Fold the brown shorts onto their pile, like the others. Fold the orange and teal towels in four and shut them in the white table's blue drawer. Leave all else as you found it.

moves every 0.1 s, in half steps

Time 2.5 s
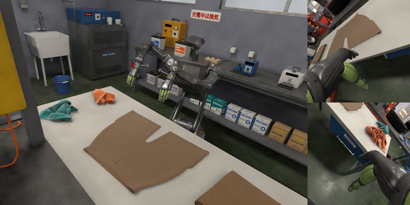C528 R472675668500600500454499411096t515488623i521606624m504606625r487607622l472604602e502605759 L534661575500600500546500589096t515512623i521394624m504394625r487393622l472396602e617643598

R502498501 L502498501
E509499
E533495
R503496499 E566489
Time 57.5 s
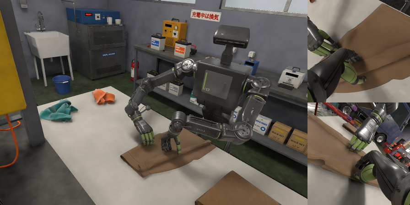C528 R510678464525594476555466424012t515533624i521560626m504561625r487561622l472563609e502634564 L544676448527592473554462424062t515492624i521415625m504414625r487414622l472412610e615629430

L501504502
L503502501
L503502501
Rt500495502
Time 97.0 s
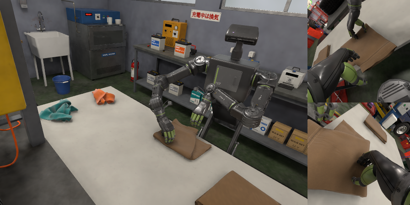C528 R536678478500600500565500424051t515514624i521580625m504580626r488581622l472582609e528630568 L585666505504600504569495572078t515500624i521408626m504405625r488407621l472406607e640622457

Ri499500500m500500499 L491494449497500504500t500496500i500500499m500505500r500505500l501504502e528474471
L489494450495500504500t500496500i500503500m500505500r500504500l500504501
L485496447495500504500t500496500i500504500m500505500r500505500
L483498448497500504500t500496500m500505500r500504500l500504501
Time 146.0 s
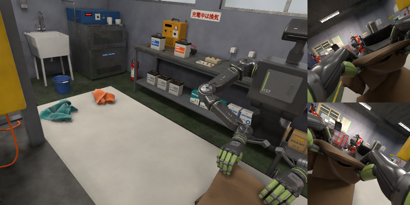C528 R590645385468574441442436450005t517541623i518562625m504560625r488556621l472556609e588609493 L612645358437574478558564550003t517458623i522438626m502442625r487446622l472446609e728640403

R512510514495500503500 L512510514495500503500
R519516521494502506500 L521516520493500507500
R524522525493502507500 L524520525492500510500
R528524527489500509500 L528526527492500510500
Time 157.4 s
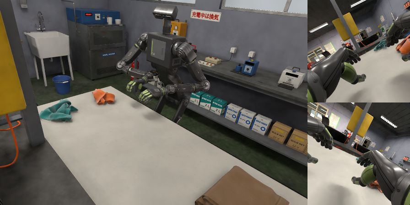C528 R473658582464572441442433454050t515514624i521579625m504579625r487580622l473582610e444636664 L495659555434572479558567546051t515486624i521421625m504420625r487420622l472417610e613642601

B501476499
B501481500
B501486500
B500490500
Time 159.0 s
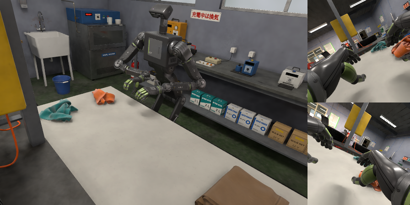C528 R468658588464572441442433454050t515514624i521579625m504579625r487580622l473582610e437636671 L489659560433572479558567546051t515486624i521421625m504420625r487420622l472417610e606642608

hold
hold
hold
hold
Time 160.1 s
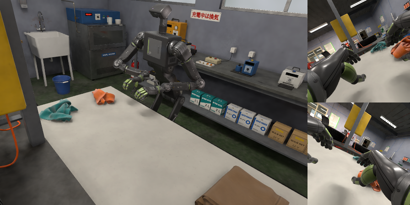C528 R465658590464572441442433453050t515514624i521579625m504579625r487580622l473582610e432636674 L487659563433571479557567547051t515486624i521421625m504420625r487420622l472417610e601642613

B510452508
B511452508
B509460507
B506474504
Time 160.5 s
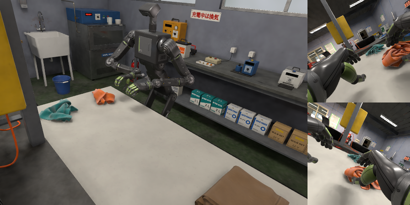C528 R447658602466572439443433453050t515514624i521579625m504579625r487580622l473582610e415636684 L469659576435572476557567548051t515486624i521421625m504420625r487420622l472417610e586642626

B502490502
hold
hold
hold
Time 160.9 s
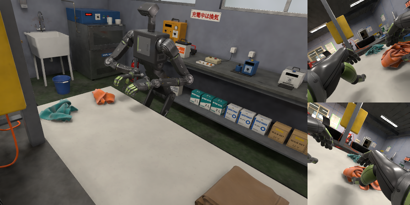C528 R448658602466572440443433452050t515514624i521579625m504579625r487580622l473582610e414636684 L470659575434572477556567548051t515486624i521421625m504420625r487420622l472417610e584642628

hold
hold
hold
hold
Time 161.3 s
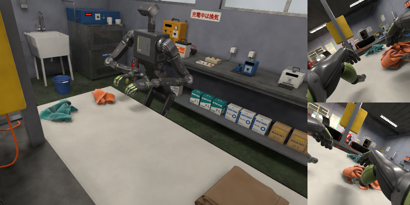C528 R446658603466572439443433452050t515514624i521579625m504579625r487580622l473582610e413636685 L469659576434572476556567548051t515486624i521421625m504420625r487420622l472417610e584642628

hold
hold
R489490507504498498500t500499500i500502500m500501500r500502500l500501499 L499494502
R476480511510494495500t500497500i500503500m500503500r500503500l500503499 L499492502499502497500t500501500i500499500m500499500
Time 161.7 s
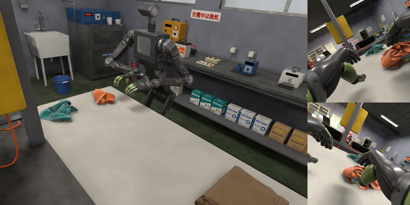C528 R446658603467573440443434451051t515514624i521580625m504580625r487580622l473582609e412635685 L469659576434572477556567548051t515486624i521421625m504420625r487420622l472417610e584642628

R466472517517490492500r500503500l500503500 L499488502499504497500
R459468519520490491500t500496500i500504500m500504500r500504500 L499486502499504497500i500499500r500499500l500499500
R454464521522488490500l500502500e442446532 L500484500499504497500
R451464521524486489500t500495500i500504500m500505500r500504500l500504500e440436536 L500482500501504498500t500501500i500499500m500499500
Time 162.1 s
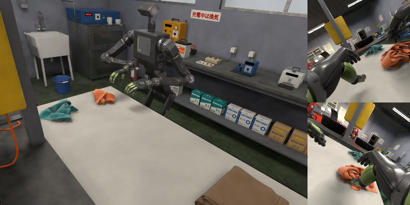C528 R438651607476583450443446438059t515510624i521584626m504584625r487585622l472586609e401626691 L469656576435573478559566546052t515487624i521420625m504419625r487419622l472417610e586640623

R448468522525486487500i500503500e443434542 L501482498499506497500
R450474523525486487500t501495500i500504500m500504500r500504500l501501500e450434546 L501484498499506497500i500499500r500499500
R450480523526486488500l500502499 L501482498499504497500
R450486523525486490500t500496500i500504500m500504500r500504500l500504499 L501482498499504497500t500501500i500499500m500499500l500499500
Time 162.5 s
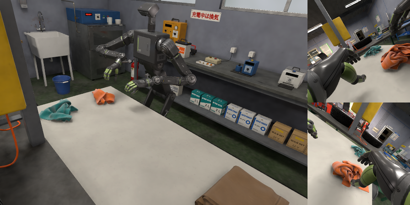C528 R427646612489593465447465423069t515505624i521588626m504589625r487589622l473590609e390612701 L469653575436574481562565544054t515487624i521419625m504419625r487418622l472416610e588638616

R450492523519482493500 L503482499499506497500
R450498523511476497500t500497500i500503500m500503500r500503500l500503499 L504480498498508499500t500502500i500499500m500499500r501499500l501499500
R449500525506472501500 L502480497498508499500i500499500
R448502526505470503500t500497500i500503500m500503500r500503500l500503499 L502480497498508499500i500498500m500499500r500498500l500499500
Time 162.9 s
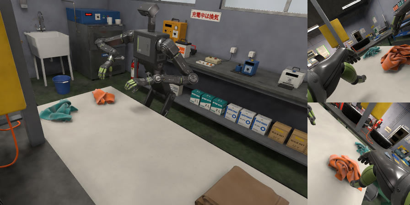C528 R416646617497596474460475412076t515501624i521592626m503592625r487593622l472594608e386600716 L470649574436575484565564540056t515489624i521418625m504418625r488417622l473415610e590633609

R449506525504470505500t500498500r500502500 L503480495498508499500i500499500
R449508525504468505500t500497500i500503500m501503500r500503500l500502499 L504482493498510499500t500501500i500499500m500499500l500499500
R452510524502468504500e501454540 L504482493497510498500m500499500
R452512524502470504500t500498500i500502500m500503500r500503500l500503499 L504482493497508498500t500501500i500499500m500499500r500499500l500499500
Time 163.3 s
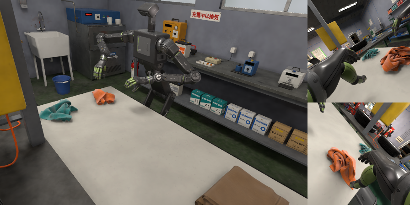C528 R405648623500597476483477404082t515498624i521596626m504595625r487596622l473595607e385591728 L470646573436576487569564534058t515490624i521417625m504417625r487416622l473414610e593626600

R455512524504470505500m500502500 L503482495497508501500m500499500
R458512521502470504500t500498500i500502500m500502500r500502500l499503498 L506482494497508501500t500502500i500499500m500499500r500499500l500499500
R466512521501474503500 L506484494498508499500i500499500m500499500r500499500
R472512518499478502500 L504486498498508499500
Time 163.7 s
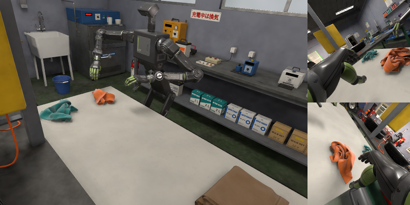C528 R396651627502598478504478403087t515496624i521598626m504598625r487598622l472598605e385581731 L471642571436576489571564529061t515491624i521416625m504416625r487415622l472412610e594619594

R476512516497482501500t500498500i500501500m500502500r500502500l500502500e501490503 L504488498498506499500
R478516517493486500500t500499500i500501500 L506490499498506499500
R478524519488486497500 L506488499498506499500
R478526519486488496500 L504488498497506501500
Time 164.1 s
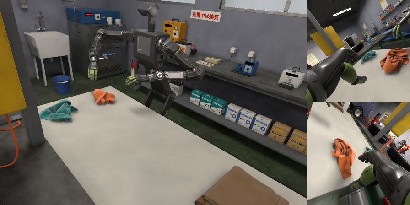C528 R390655630505596473516473405090t515494624i521599626m504600625r487600622l472600605e386585734 L472640571436576492573564524062t515492624i521415625m504415625r487415622l472412610e595613589

R477534521485486498500t500499500i500501500m500501500r500501500l500501500 L504488498497508501500i500499500m500499500r500499500l500499500
R477546521483484497500 L507486497498510499500
R477556521480482494500t500498500i500501500m500501500r500501500 L508486495498510499500
R483564515477482495500t500499500i500501500 L505486496497512501500l500499500
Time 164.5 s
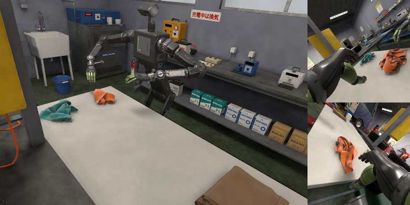C528 R385664634512592463525461412092t515493624i521600625m504600625r487601622l472599605e391600738 L473637570435576495574564518062t515492624i521415625m504415625r487414622l472411609e596604584

R492568509475486494500e532590490 L501488498497512501500
R502568504477494495500e539594487 L500490500498512499500l500499499
R509566501482500496500e542584486 L502490501500512500500
R511554497486500496500e538566481 L504492500500510500500l499498499
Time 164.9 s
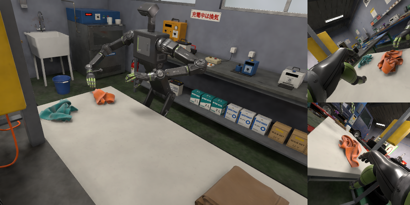C528 R384679634519584448529445421093t515493624i521601625m504601625r487601622l472599605e399619735 L473635569435576500576565510063t515492624i521414625m504414625r487414622l473413610e595595578

R511540497490500496500e529548480 L502496501500506500500
R507520497e515524491 L502498501l499497499
hold
hold
